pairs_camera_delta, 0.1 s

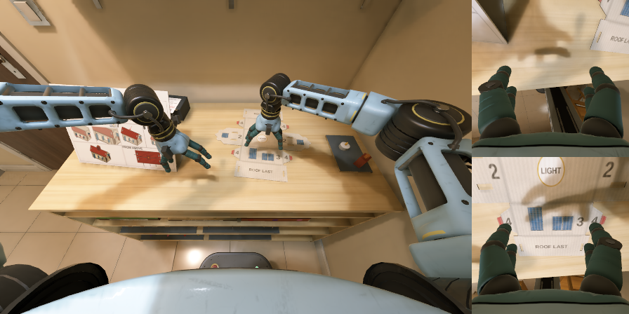R 110 -60 619, 0 59 81, 99 10 -7, 112, tips 19 -66 131, 19 66 131, -19 66 131, -19 -66 131. L -154 18 506, 18 58 80, 98 -10 -14, 112, tips 19 66 131, 19 -66 131, -19 -66 131, -19 66 131. Base. Head 0 54. Camera 553, 0 -59 -81

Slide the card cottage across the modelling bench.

R: position x=+0 y=+3 z=+4 rotation rx=+0.1 ry=+0.0 rz=+0.0 thumb thumb_x=+0 thumb_y=+0 thumb_z=+0 index index_x=+0 index_y=+0 index_z=+0 middle middle_x=+0 middle_y=+0 middle_z=+0 ring ring_x=+0 ring_y=+0 ring_z=+0 | L: position x=+0 y=+0 z=+0
